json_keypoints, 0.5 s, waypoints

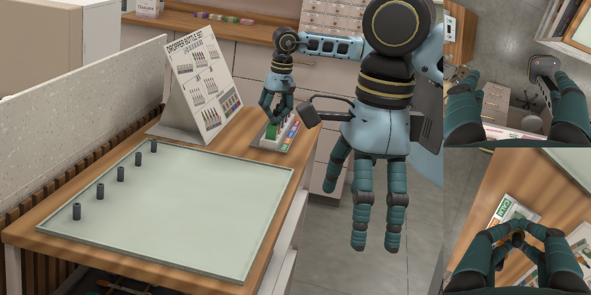R 289 -521 956, 0 0 -100, 97 24 0, 0, tips 18 -3 129, 19 9 130, -19 3 129, -19 -9 131. L 358 403 1162, 0 0 -100, 0 -100 0, 112, tips 19 66 131, 19 -66 131, -19 -66 131, -19 66 131. Base. Camera 585 973 1459, -10 -92 -38, -99 6 10
{"right": {"points": [289.4, -521.1, 1075.8, 279.5, -523.6, 955.9, 298.9, -518.8, 955.8], "thumb": [18.4, -3.1, 129.4], "index": [18.6, 9.0, 130.0], "middle": [-18.6, 3.0, 128.9], "ring": [-18.6, -9.0, 130.5]}, "left": {"points": [357.9, 403.3, 1281.9, 357.6, 337.5, 1161.9, 357.5, 469.2, 1161.9], "thumb": [18.6, 66.1, 131.0], "index": [18.6, -66.1, 131.0], "middle": [-18.6, -66.1, 131.0], "ring": [-18.6, 66.1, 131.0]}, "base": [0.0, 0.0, 0.000]}

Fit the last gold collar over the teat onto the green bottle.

{"right": {"points": [288.8, -521.7, 1076.3, 267.0, -526.9, 956.3, 311.2, -515.9, 956.4], "thumb": [18.5, -24.3, 130.2], "index": [18.6, 14.8, 131.0], "middle": [-18.6, 20.4, 131.6], "ring": [-18.6, -14.9, 130.5]}, "left": {"points": [357.5, 403.1, 1282.1, 357.3, 337.3, 1162.0, 357.3, 469.0, 1162.1]}, "base": [0.1, 0.1, 0.000]}
